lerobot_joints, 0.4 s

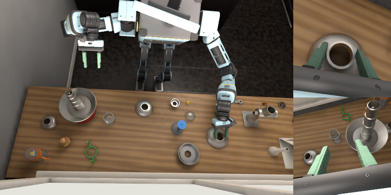R joints 116 76 -30 123 -96 100 38, 458 -397 1160, 75 2 -67, 3 -100 0, 55. L joints 82 39 -36 85 -151 68 36, 731 370 851, 74 12 -66, 17 -99 1, 58. Torso joints 327. Base. Camera 943 -190 2013, -36 7 -93, -2 100 9
{"right_j1.pos": 115.6, "right_j2.pos": 76.0, "right_j3.pos": -30.2, "right_j4.pos": 122.6, "right_j5.pos": -95.7, "right_j6.pos": 100.0, "right_j7.pos": 38.5, "right_grip.pos": 50, "left_j1.pos": 81.8, "left_j2.pos": 39.2, "left_j3.pos": -36.0, "left_j4.pos": 85.2, "left_j5.pos": -151.4, "left_j6.pos": 68.0, "left_j7.pos": 35.8, "left_grip.pos": 53, "t1.pos": 327.1, "forward.pos": 0.0, "left.pos": 0.0, "turn_left.pos": 0.0}

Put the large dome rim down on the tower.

{"right_j1.pos": 115.6, "right_j2.pos": 76.1, "right_j3.pos": -30.2, "right_j4.pos": 122.6, "right_j5.pos": -95.7, "right_j6.pos": 99.9, "right_j7.pos": 38.5, "right_grip.pos": 50, "left_j1.pos": 84.8, "left_j2.pos": 40.3, "left_j3.pos": -35.3, "left_j4.pos": 87.8, "left_j5.pos": -147.2, "left_j6.pos": 71.4, "left_j7.pos": 32.7, "left_grip.pos": 39, "t1.pos": 327.1, "forward.pos": -0.1, "left.pos": -0.2, "turn_left.pos": 0.0}
